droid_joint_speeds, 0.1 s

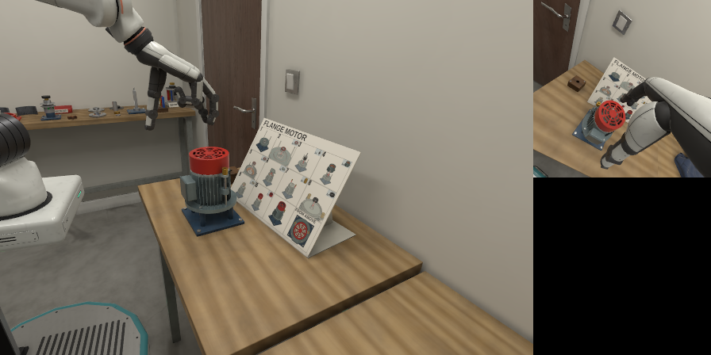R joints 22 -17 119 13 58 -62, 504 -73 317, 0 3 -100, 98 20 1, 131, tips 21 -11 177, 33 141 179, 9 144 178, -14 57 94, -30 55 84. Torso joints 504. Base. Camera 459 -889 512, 30 86 -41, 95 -32 3

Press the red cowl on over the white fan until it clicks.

done
